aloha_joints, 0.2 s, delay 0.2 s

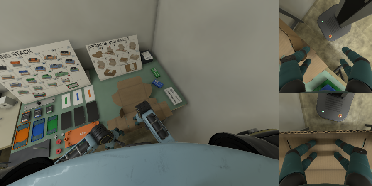R joints -11 -7 -28 97 -11 -91 -76, 312 -49 867, 0 0 -100, -22 98 0, 48, tips 18 -31 130, 19 32 130, -19 31 130, -19 -31 130. L joints -21 36 -40 126 18 -82 18, 198 126 891, -4 -14 -99, -86 52 -4, 79, tips 18 49 131, 19 -46 131, -19 -48 132, -19 48 132. Torso joints 894. Base. Head -7 59. Camera 116 -6 1578, 51 -6 -86, -12 -99 0
[-0.359, 0.623, -0.695, 2.191, 0.314, -1.431, 0.311, 0.71, 0.018, 0.049, 0.131, 0.019, -0.046, 0.131, -0.019, -0.048, 0.132, -0.019, 0.048, 0.132, -0.195, -0.119, -0.484, 1.700, -0.192, -1.580, -1.335, 0.43, 0.018, -0.031, 0.130, 0.019, 0.032, 0.130, -0.019, 0.031, 0.130, -0.019, -0.031, 0.130, 0.894, 0.000, 0.000, 0.000, -0.119, 1.030]

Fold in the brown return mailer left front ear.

[-0.219, 0.492, -0.734, 2.120, 0.317, -1.544, 0.306, 0.73, 0.018, 0.048, 0.131, 0.019, -0.049, 0.131, -0.019, -0.048, 0.131, -0.019, 0.048, 0.132, -0.193, -0.116, -0.481, 1.685, -0.190, -1.565, -1.336, 0.49, 0.018, -0.035, 0.131, 0.019, 0.035, 0.131, -0.019, 0.035, 0.131, -0.019, -0.035, 0.131, 0.893, 0.000, 0.000, 0.000, -0.119, 1.029]
